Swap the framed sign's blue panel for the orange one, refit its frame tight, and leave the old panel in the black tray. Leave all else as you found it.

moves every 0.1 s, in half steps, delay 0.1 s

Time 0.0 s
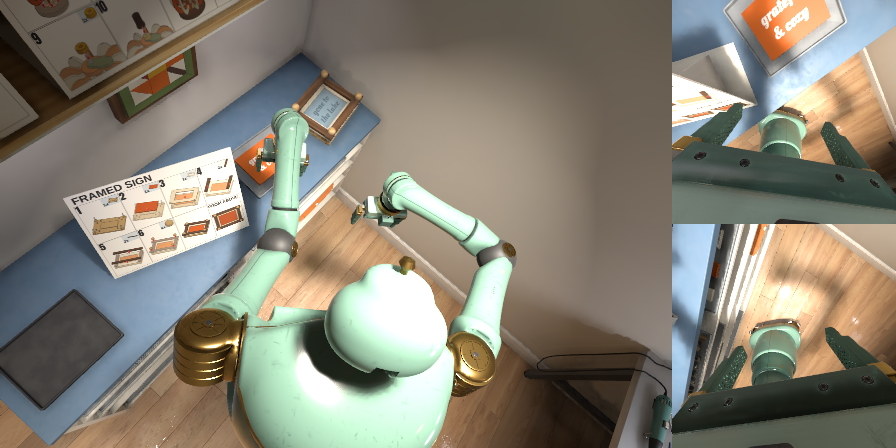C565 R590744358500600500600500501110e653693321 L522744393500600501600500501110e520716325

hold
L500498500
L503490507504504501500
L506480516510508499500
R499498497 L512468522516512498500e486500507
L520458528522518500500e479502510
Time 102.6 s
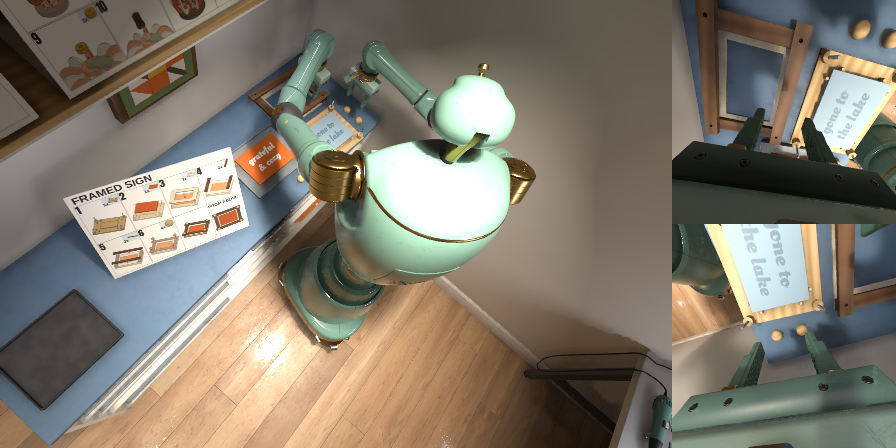C565 R588767488500600500427500568058e643716441 L545772493500600500573500432052e522724425

L501498498e472460510
Le476458510
Le481458511
Le483458510
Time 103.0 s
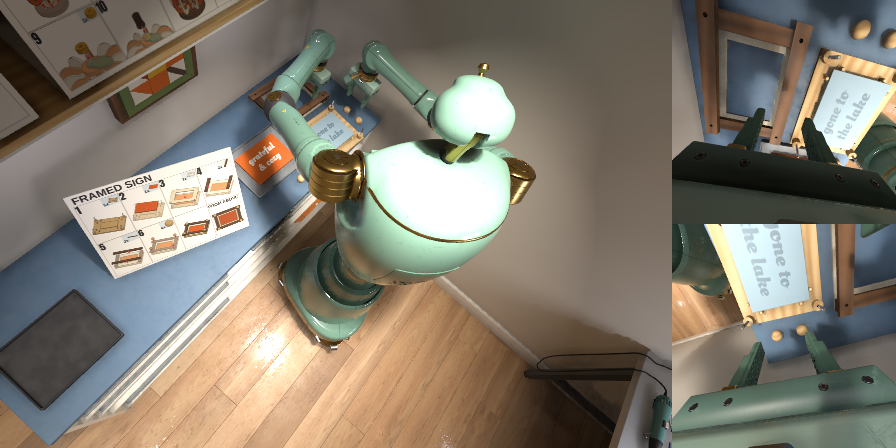C565 R588767488500600500427500568058e643716441 L545772493499600500574501432052e515713427

Le488456511
Le492456512
L503498499e495456511
L501498498e497470508
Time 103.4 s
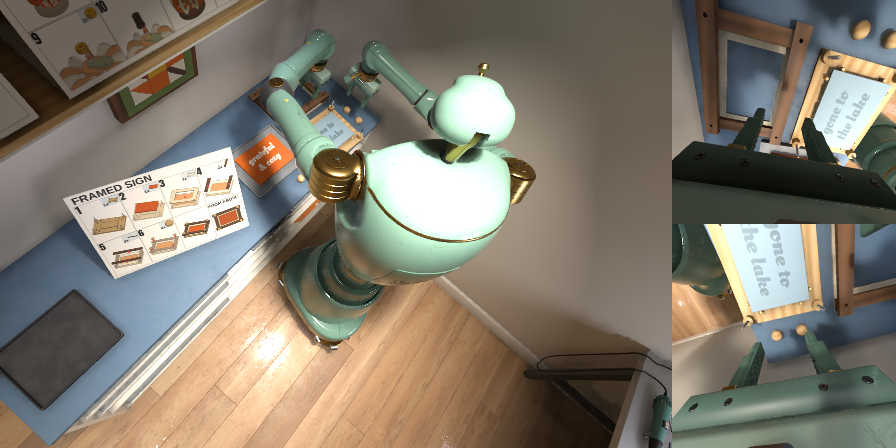C565 R588767488500600500427500568058e643717441 L545772493499600500574500432052e513704429

Le499486504
hold
hold
hold
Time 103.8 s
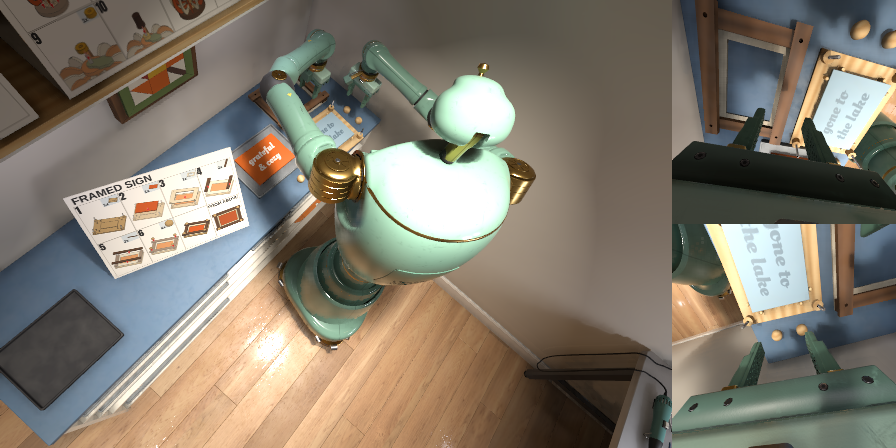C565 R588767488500600500427500568058e643717441 L545772493500600500574500432052e513702430

B498502508
B493505523
B488508539
B484510552
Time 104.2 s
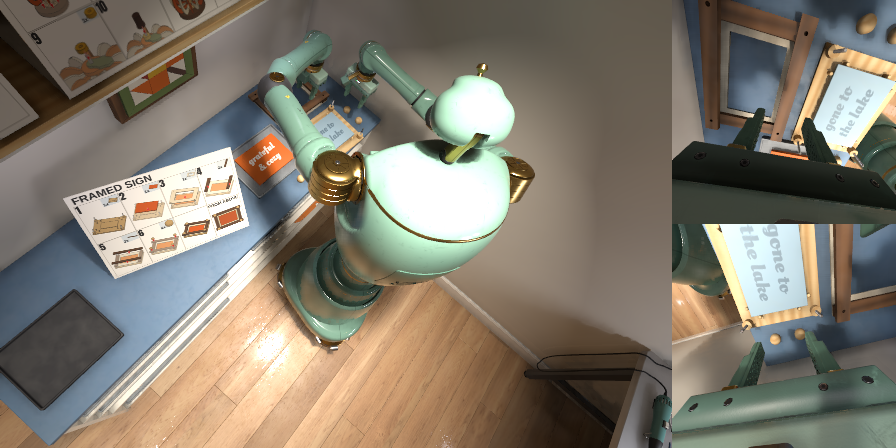C565 R581767485500600500424500565058e635717440 L537772488499600500577500436052e506702420

B482512560
B481512564
B482512561
B484511554
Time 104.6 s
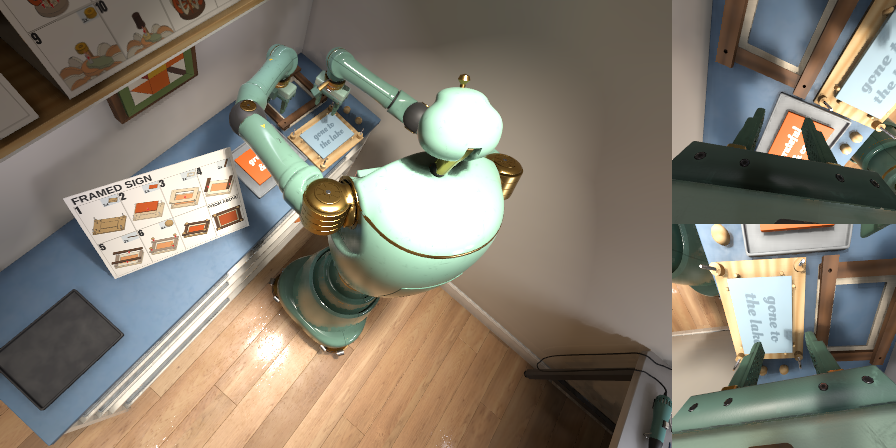C565 R556767471500600500414500552058e619717436 L513772467500600500586500449052e494702399

B488508541
B493505525
hold
hold
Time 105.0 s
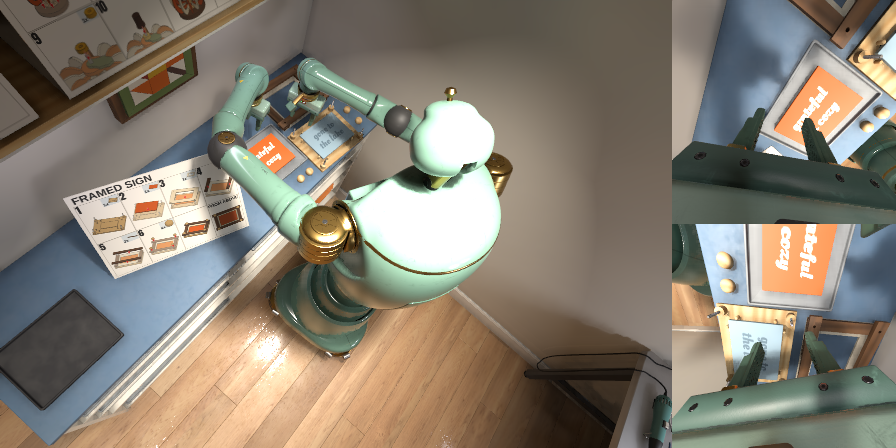C565 R537767457500600501408500540058e605716431 L495772448500600500592500461052e486702378

hold
hold
hold
hold
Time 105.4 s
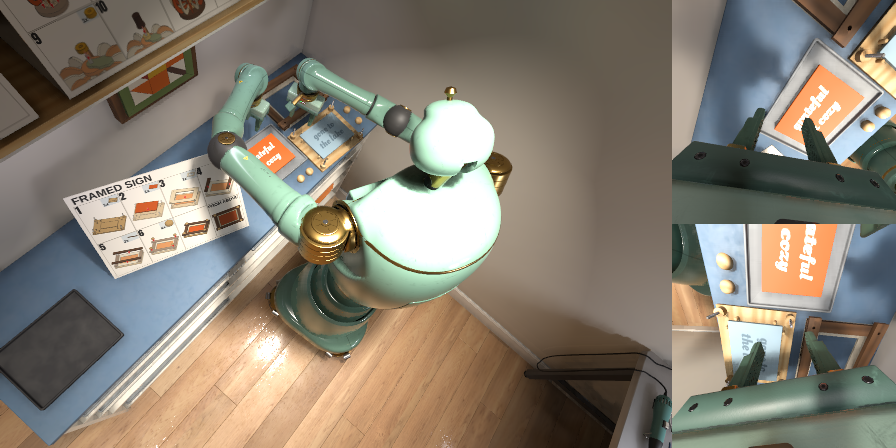C565 R538767458500600501408500540058e605717431 L495772448500600500592500461052e486702378

hold
R516504508500504500496 L518502498500504500496
R534508518500506500487 L537504499500506500488
R553514529499510502500 L560508500502510501500
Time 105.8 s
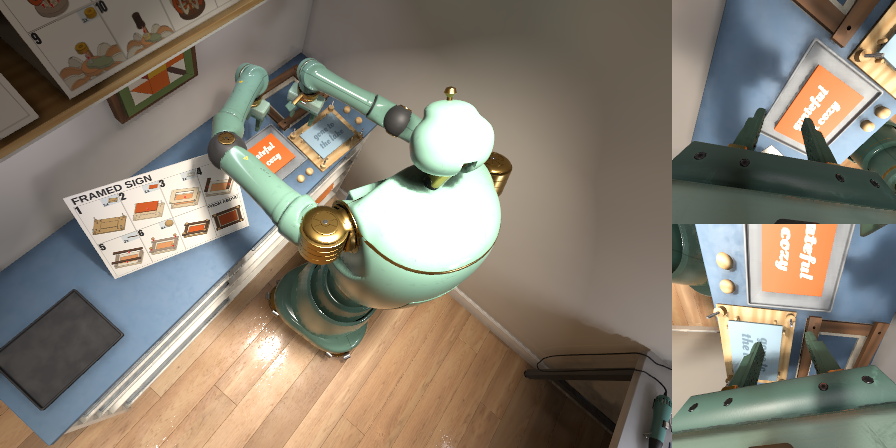C565 R540768459500600501409500542045e609718433 L498773448500600500591500459040e487702378

R566518537499514502490 L575510500502514501492
R575520543500514500500 L584514497500516500500
R579522544498516499491 L590514498501516498491
R582524546497516501500 L593514498501516498500
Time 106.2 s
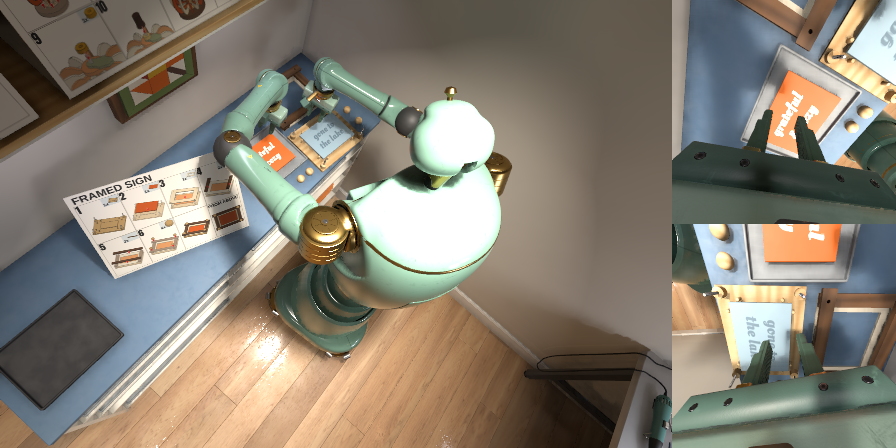C565 R552771466500600500413499549035e619723437 L512775448499600501587501451032e490704381

R582524546499516502490 L592514497500516500491
R582522546500516500500 L593514498501516498500
R581522545498516499493 L590514498501516498494
R575520543499516502500 L587514496501516498500
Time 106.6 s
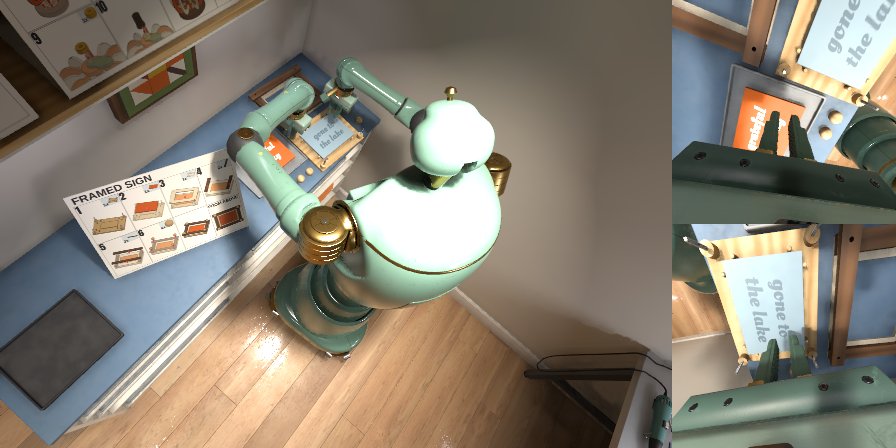C565 R573777478499600499421500561008e636727440 L535779448500600501579501439006e500708387

R568520539499514502500 L579512498501514498500
R547520527500508500500 L554518498500510500500
R525522512500504500500 L528524497500506500500
R509514504 L511516498
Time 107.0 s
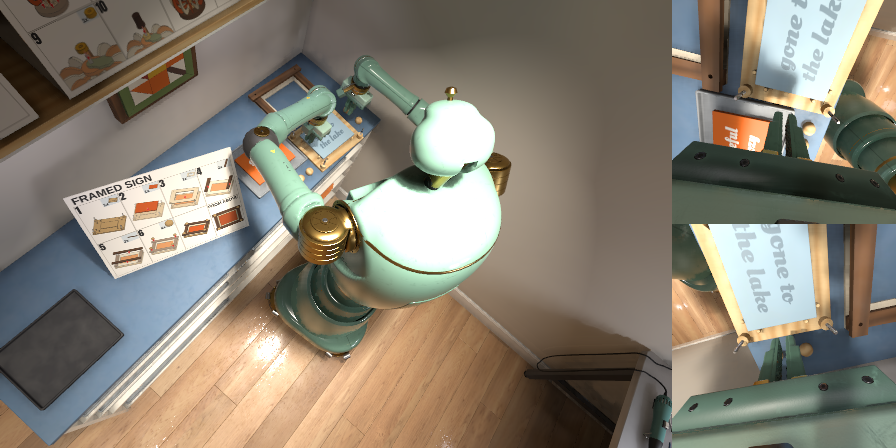C565 R585782485498600498426500567008e643728441 L549782447500600501574501433006e506710390

R502502501501502498503 L503504499
R500498500501500498503
R501498498500500500497
hold
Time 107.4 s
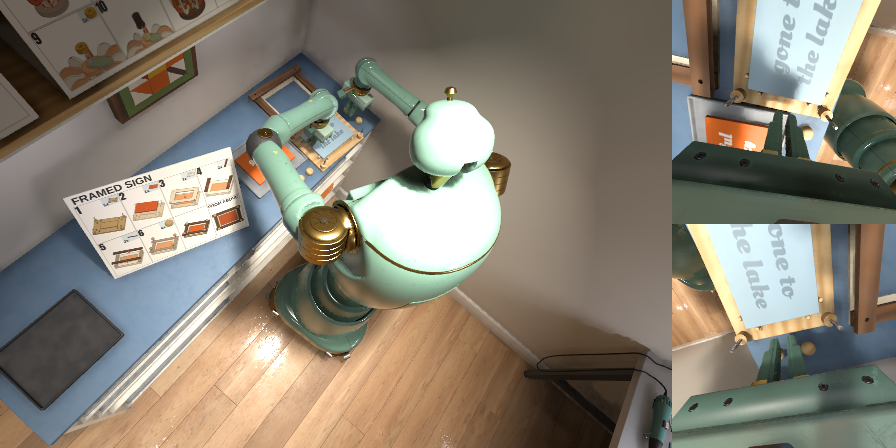C565 R586784486499600498427500568011e643728441 L551784447501600502573501432006e507711390

hold
hold
hold
hold
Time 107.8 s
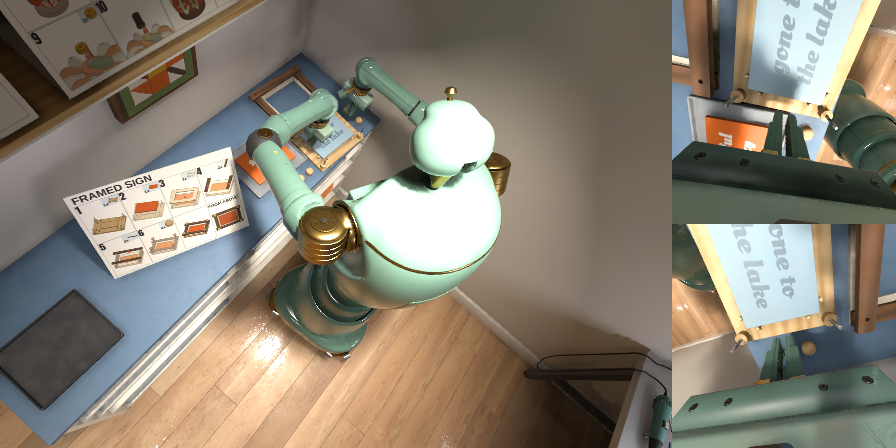C565 R586783486498600498427500568006e643728441 L550784447501600502573500432006e507711390

R497500498 L498498499
hold
hold
hold
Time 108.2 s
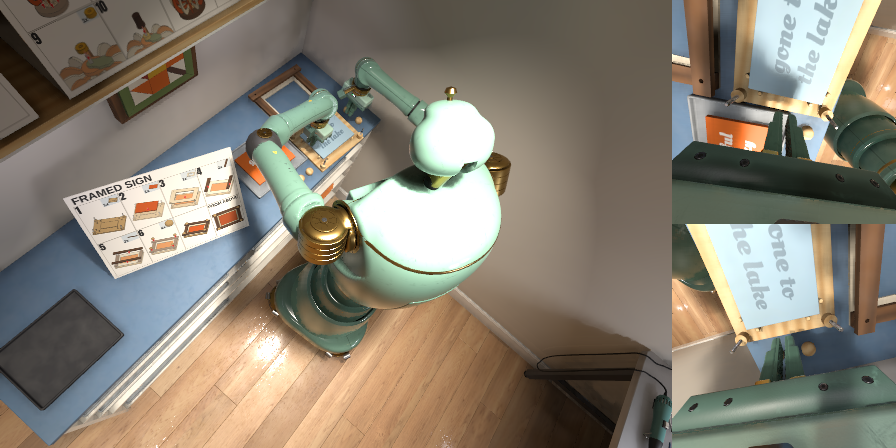C565 R586784485498600498427500568006e643728440 L550784447501600502573500432006e507711390

R501518498 L499520497
R499538497 L498542499
R498546496 L500550500
R498544496501498498500 L499544502
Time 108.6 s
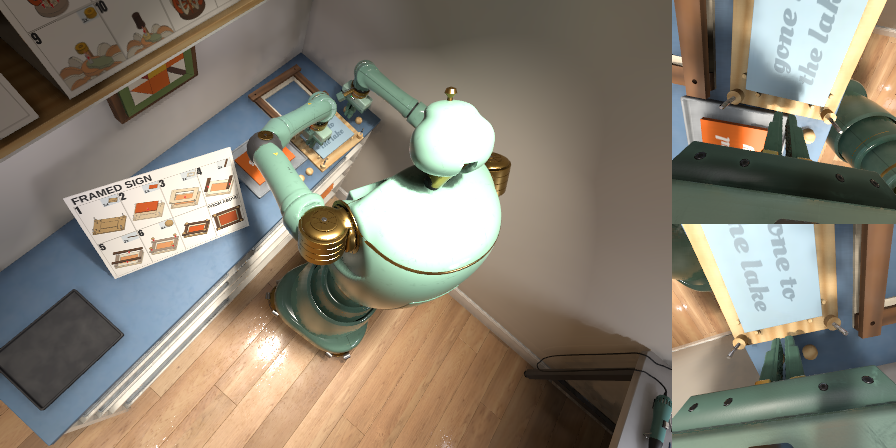C565 R585789485498600498427500568006e641730439 L550790447501600501573500432006e510716390

R498536496 L502534501
R498526496 L503526502
R493514493 L507514507501500498500
R491504489 L510504509
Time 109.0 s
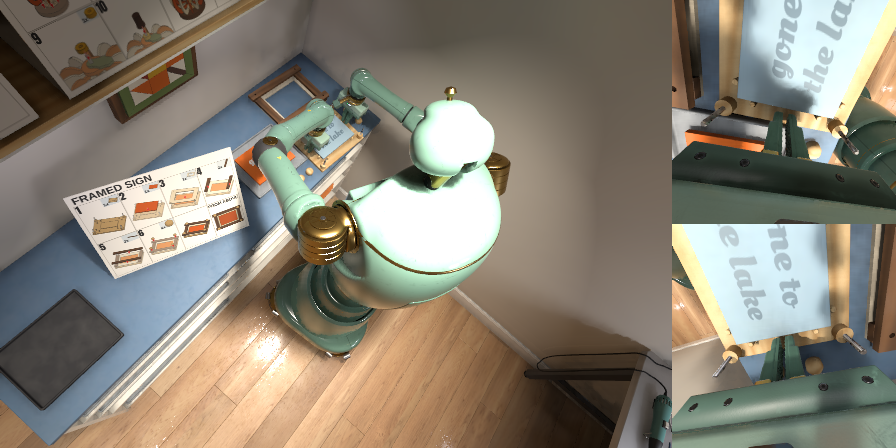C565 R585797485499600498427501568006e639732438 L550798448501600501573500432006e513719389

R492498490 L508500506500500500500
R493498493
hold
hold
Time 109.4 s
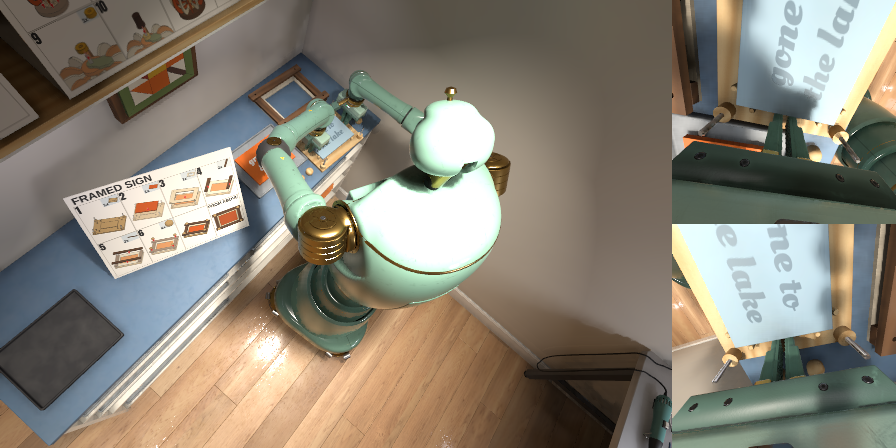C565 R585797484500600499427501568006e639732437 L551798449501600501573500432006e514719390

R493498493498500503500
hold
hold
hold
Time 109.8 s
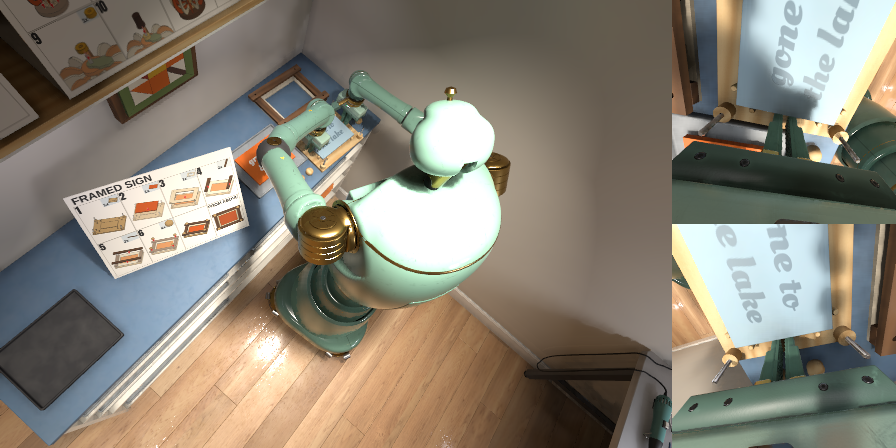C565 R585797484500600499427500568006e639732437 L551798449501600501573500432006e514719390

hold
hold
L505496503
R492490494 L505488503e495488504
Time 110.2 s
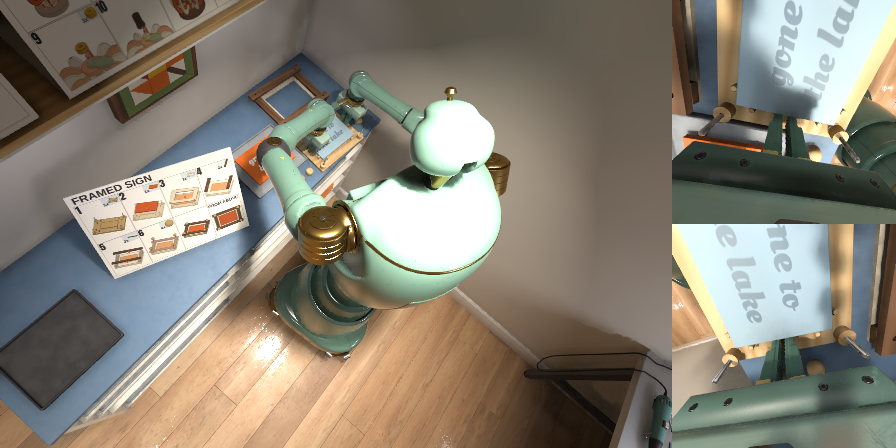C565 R585797484500600499427500568006e639732437 L551798449501600501573500432006e514719390

R492480494 L505478503
R493470493 L506468502
R494462494 L506462502
R494458494 L508458503
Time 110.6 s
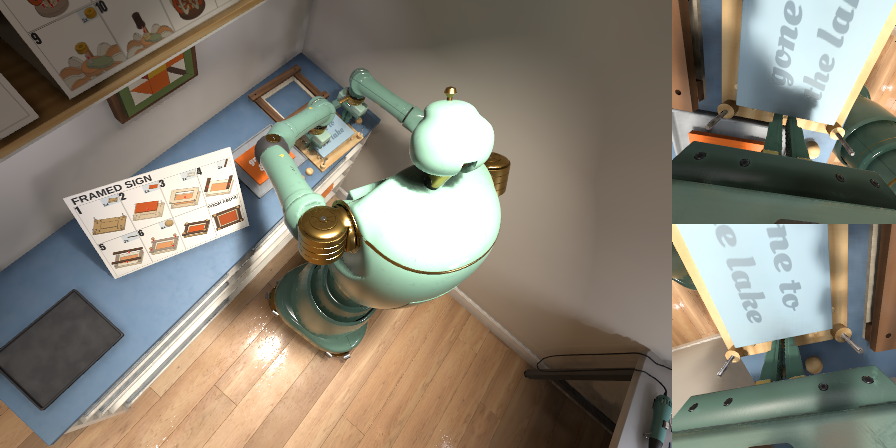C565 R584793484500600499427500568006e640731438 L551794449500600501573500432006e513716391

R493458496 L505456503
R492458494 L505456503
R493458493 L505456503
R494458494 L506454502
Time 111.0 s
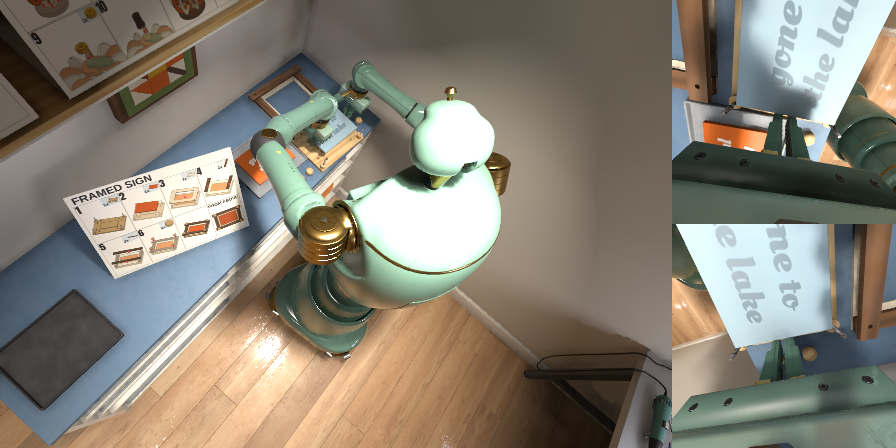C565 R584785484500600499427500568006e642729440 L551786449500600501573500432006e510712391

R494460494 L508458503
R494476494 L506474502
R493490493
hold
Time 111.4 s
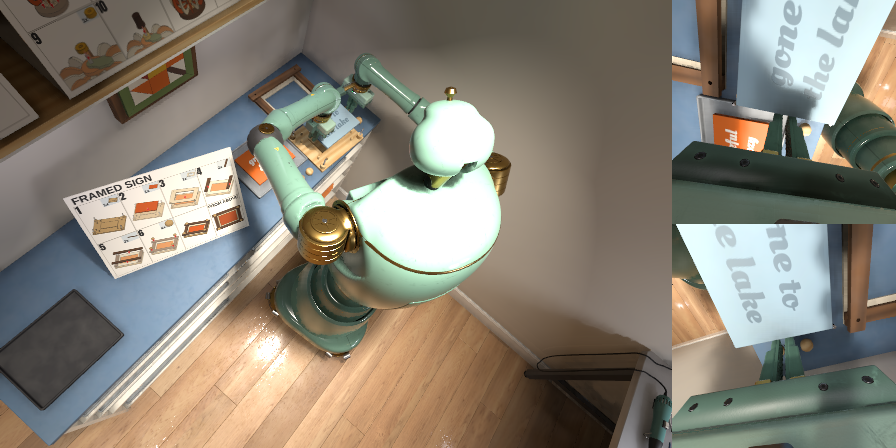C565 R585778484500600499427500568006e643727441 L551779448500600501573500432006e508708392

L505496503
hold
hold
hold
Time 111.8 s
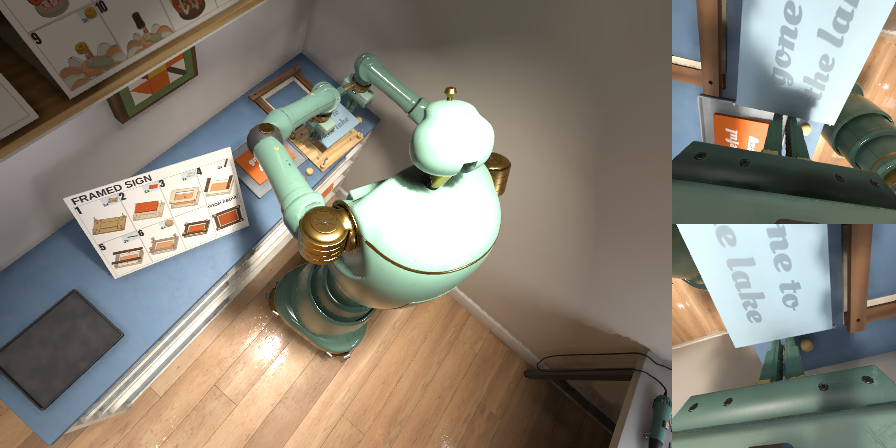C565 R585777484500600499427500568006e643727442 L551779449501600501573500432006e508708392

R489498488499504502500 L497496501502504497500
R485498480498508503500 L488496499502508497500
R482498476498510503500 L483496496501510498500
R482498476499510502500 L485496497503510499500
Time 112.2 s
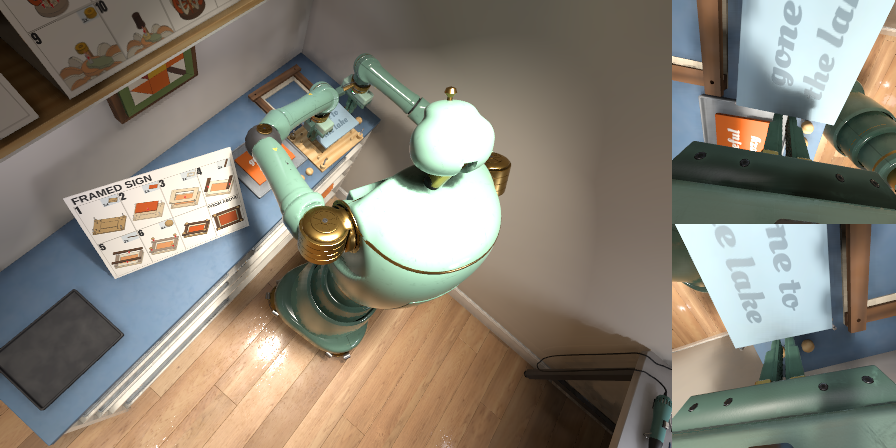C565 R584777483500600499429500571006e643727441 L549779448501600501571500430006e506708391

R484498477499510502500 L484496499503510499500
R482498476498508503500 L485496497501510498500
R482498476498508503500 L485496497502510497500
R482498476498510503500 L487496498502510497500
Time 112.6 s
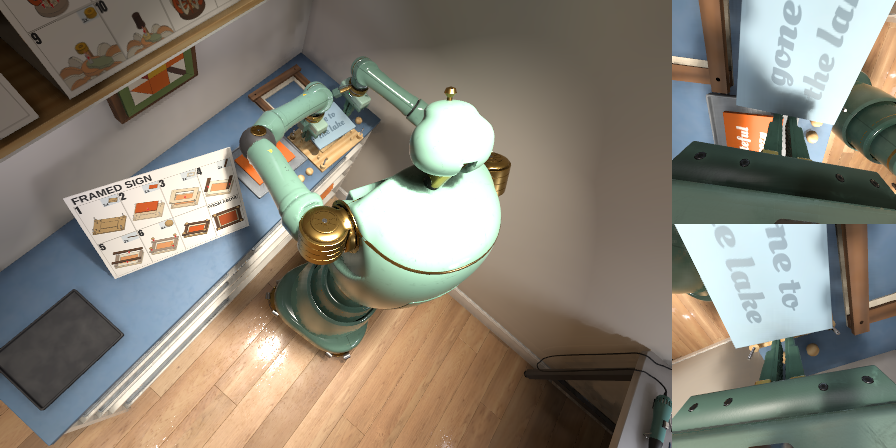C565 R581777479500600500434500576006e643728441 L544779447500600501565500424006e503708389

R482498476498510503500 L487496498501510498500
R482498476498510503500 L485496497501510498500
R482498476499510502500 L485496497501510498500
R482496476499510502500 L485496497502510497500
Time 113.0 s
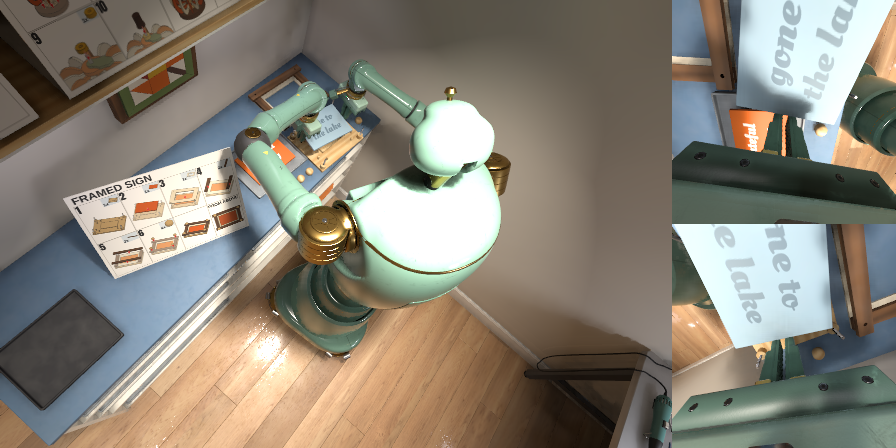C565 R579778475499600500441500580006e643729440 L540779446501600501560500420006e500708387

R482496476498510503500 L487496498502512497500
R484498477498510503500 L487496498501512498500
R482498476498510503500 L488496497501510498500
R482498476499510502500 L488496497501510498500
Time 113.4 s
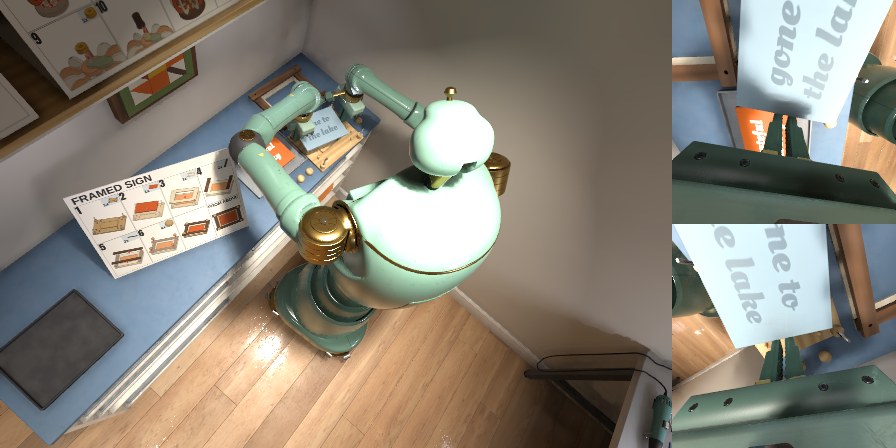C565 R577777472499600500447500585006e642730440 L535779446501600501553500415006e497708385

R482496476499510502500 L488496497501510498500
R482496476498510503500 L487496498502510497500
R482498476498510503500 L487498498502510497500
R482498476499510502500 L488498497501512498500
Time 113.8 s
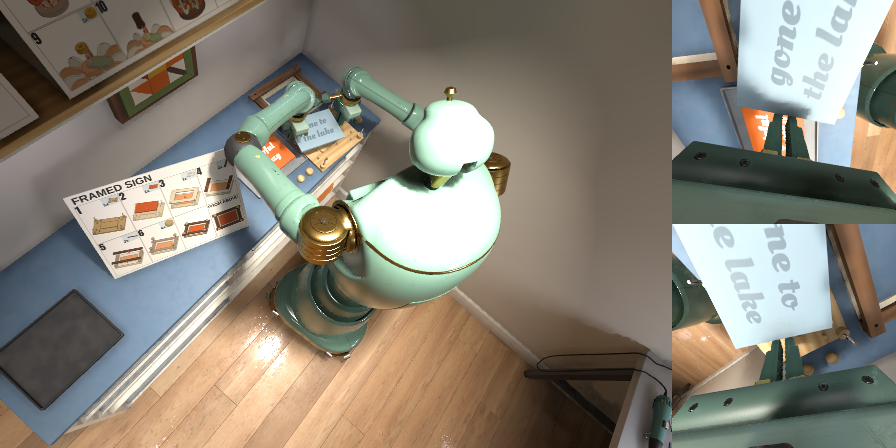C565 R574777468499600500454500589006e641730439 L531778445501600501547500411006e495708383

R482498476499510502500 L488496497501512498500
R481496478498510503500 L488496497499510497500
R482496476498510503500 L488498497499510497500
R483498479499508502500 L489498498501510498500
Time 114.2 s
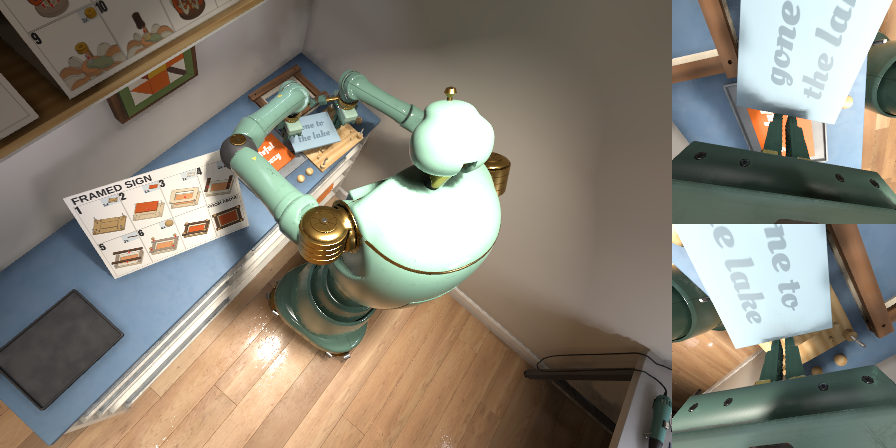C565 R571777463499600500462500592006e639731438 L526778444501600500539500408006e492709381

R487498484499506502500
L503496499
hold
hold
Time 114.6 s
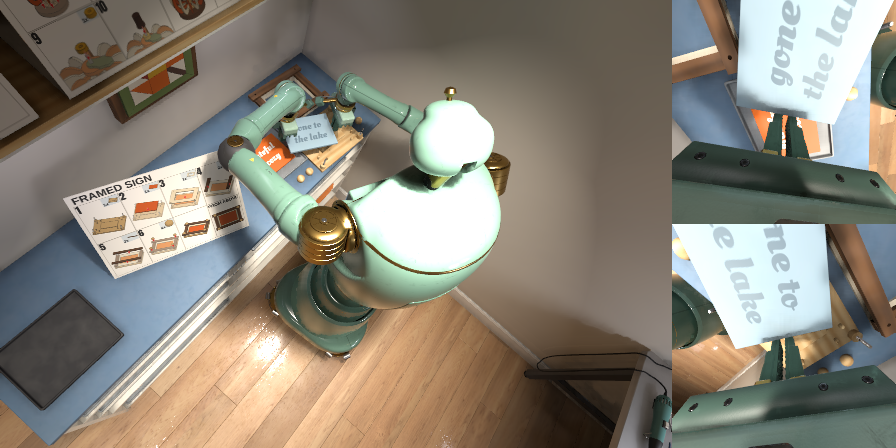C565 R570778461499600500465500594006e639731438 L524779444501600500536500407006e491709380

hold
hold
hold
B497500501
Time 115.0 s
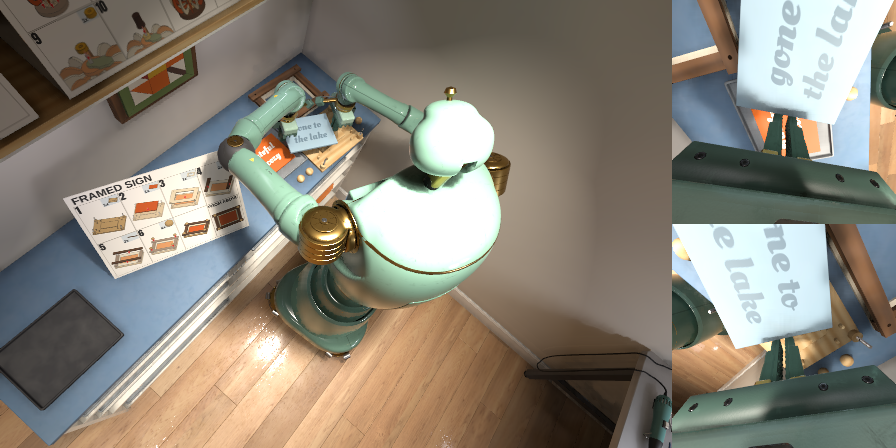C565 R570778461499600500465500594006e639731438 L524779444501600500536500407006e491709380

B490501503
L508496498502502497500 B480503504
B469504506
B460505509
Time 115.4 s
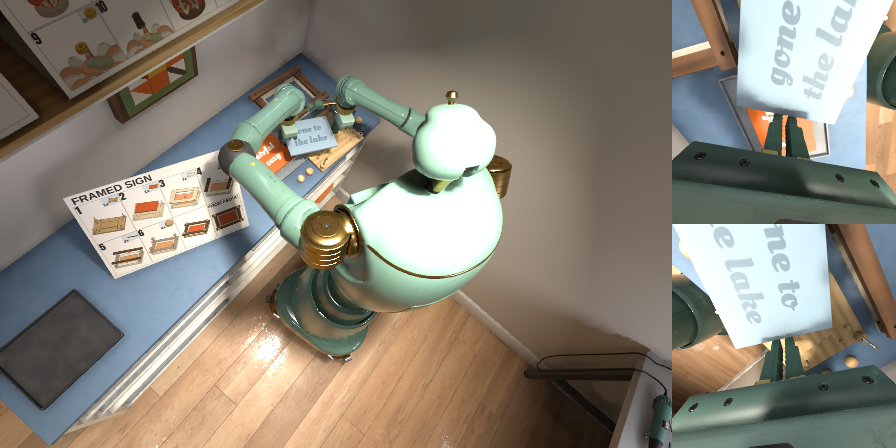C565 R570778455499600500464500593006e640731431 L525779437501600500536500407006e493709371

B452506511
B445507512
B440508513
B435508514
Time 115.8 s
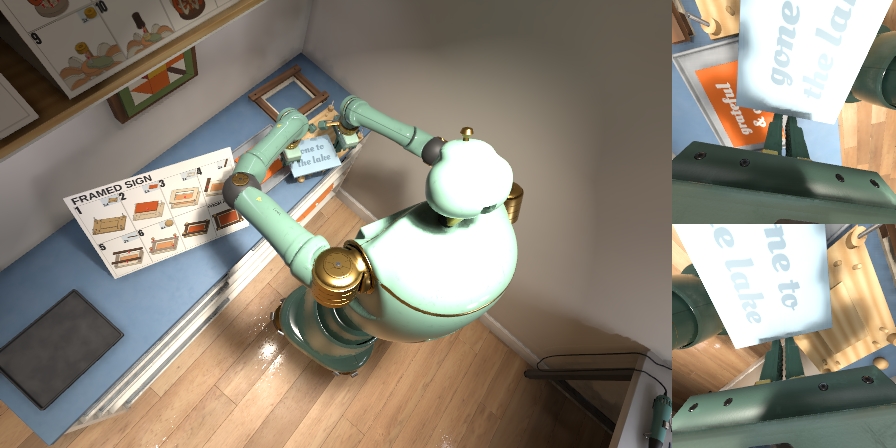C565 R573778433499600500461500592006e644731409 L528779413501600501539500408006e499709344

B435508515
B434508515
B437507513
B440507513
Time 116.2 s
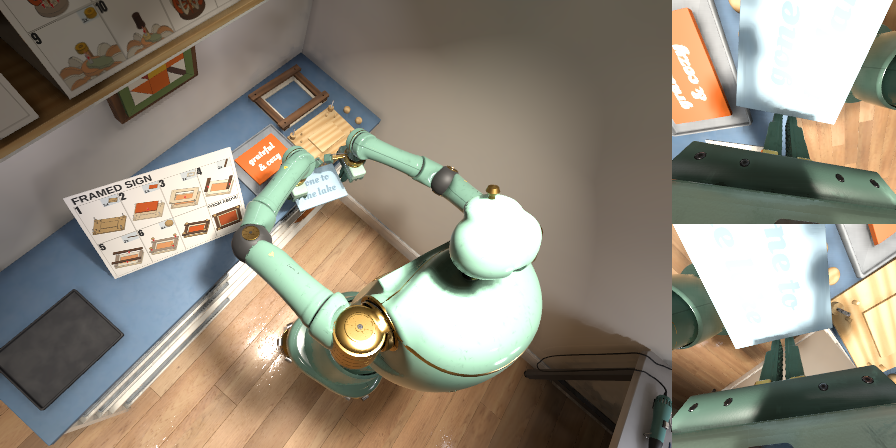C565 R577777407499600500457500590006e648731390 L533779386501600501543500410006e506709320

B447507512
B454506510
B463504508
B473503506
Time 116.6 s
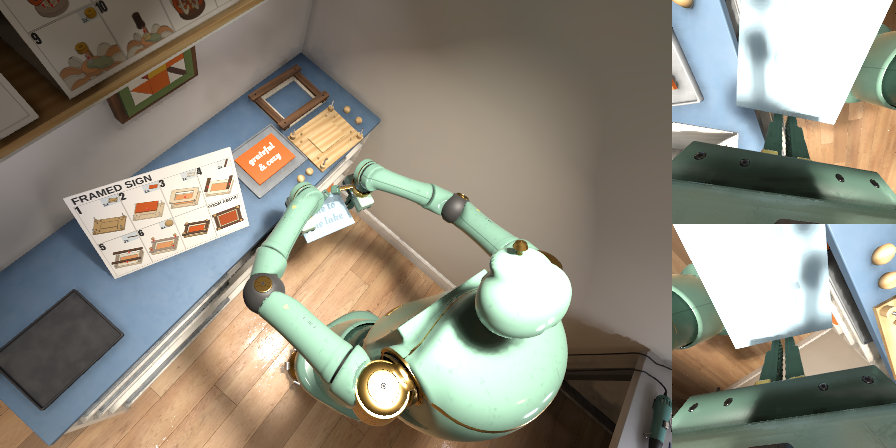C565 R583777383499600500454500589006e653731369 L539778361501600501546501411006e514709294

B483502504
B493502502
B501504501
B504508503
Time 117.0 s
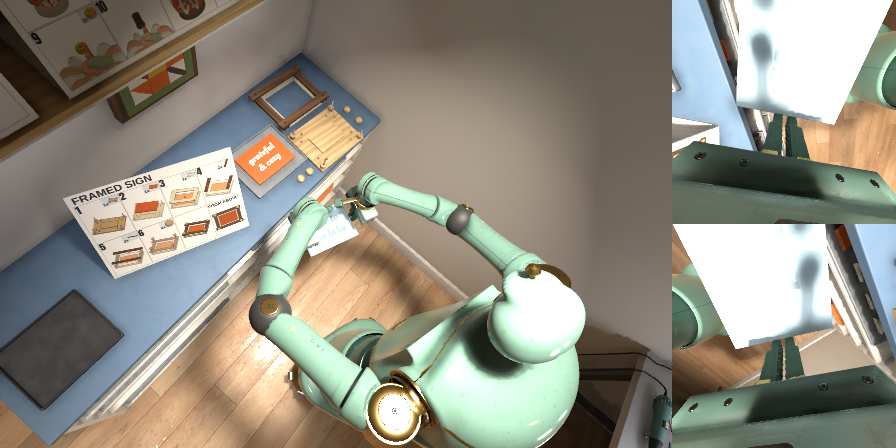C565 R584777375499600500453500588006e655731362 L541778352501600501547501412006e516709285

B506514506
B509520508
B511525510
B513530513
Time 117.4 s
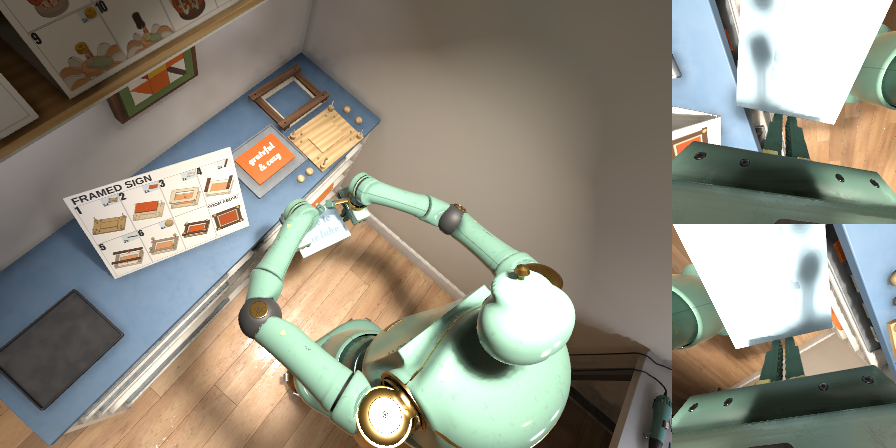C565 R574777373499600500451500587006e643731361 L531778349501600501549500413006e507709280

B515536515
B516540516
B518545518
B520549520
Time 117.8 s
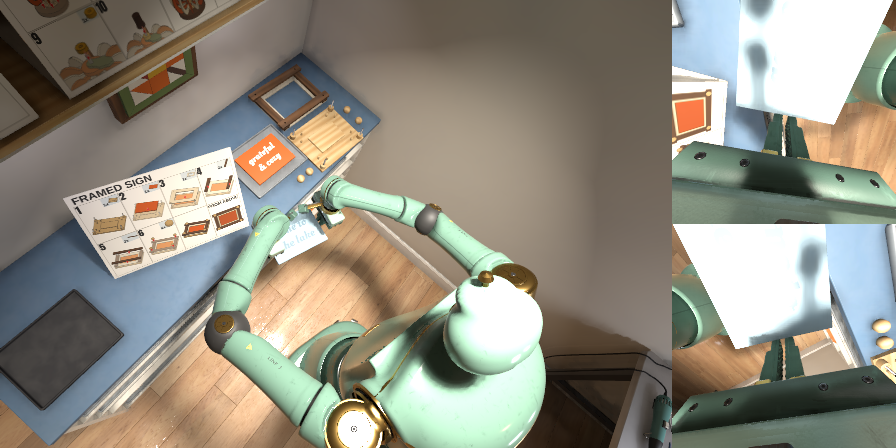C565 R551777367499600500447500585006e619731357 L510779341501600501553500415006e487709270

B521551521
B522555523
B522557524
B523559524
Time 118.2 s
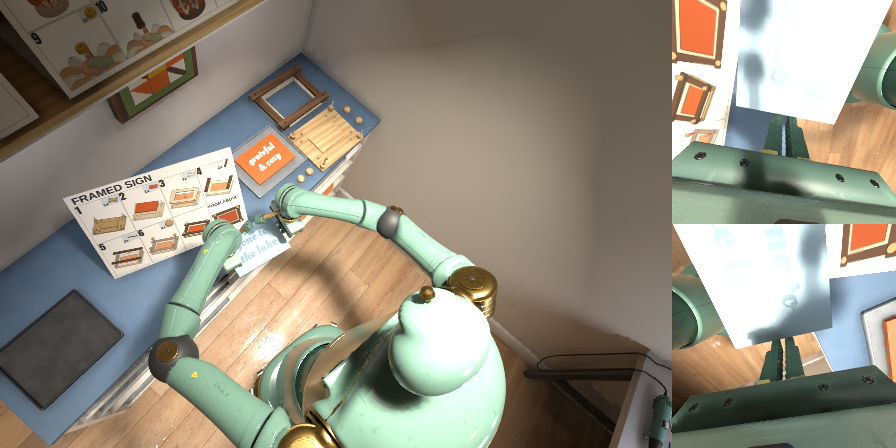C565 R519778356499600499441500581006e587731351 L480779328501600501559500419006e461709255

B524560524
B524561525
B524562526
B524561525
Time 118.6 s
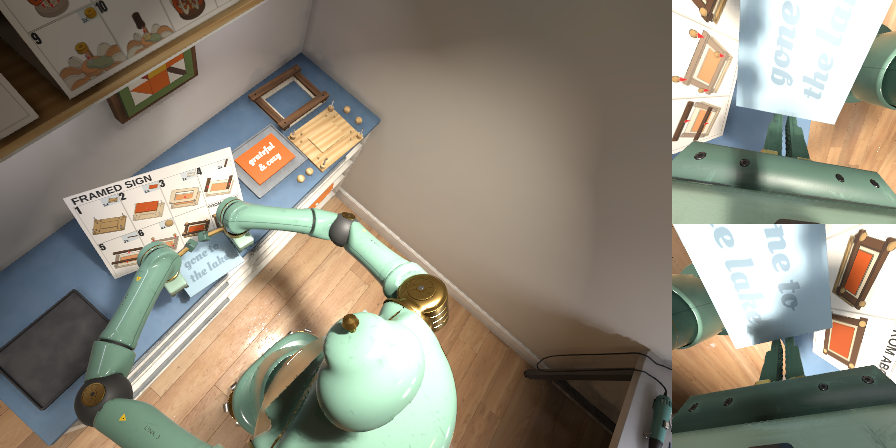C565 R484778342499600499435500576006e552731341 L447779310501600501565500424006e434709236

B524559524
B523558524
B522557523
B522554522
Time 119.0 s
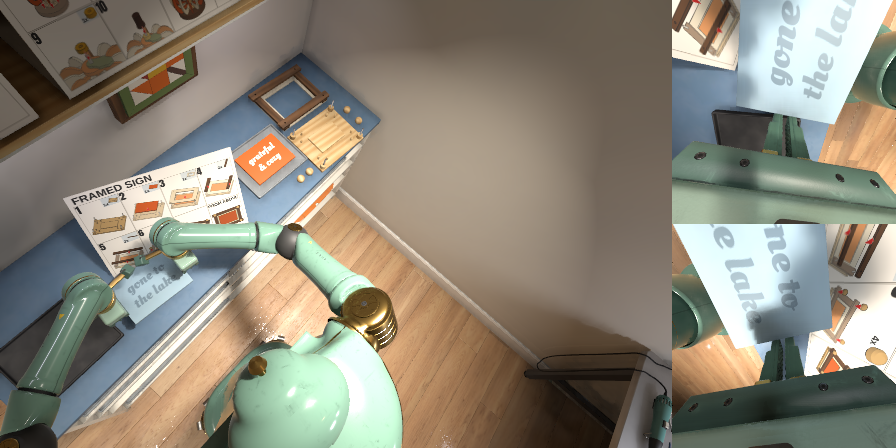C565 R454778327500600499431500572006e526731333 L419779293501600501569500428006e414709221

B520550521
B518547519
B518544518
B516539516
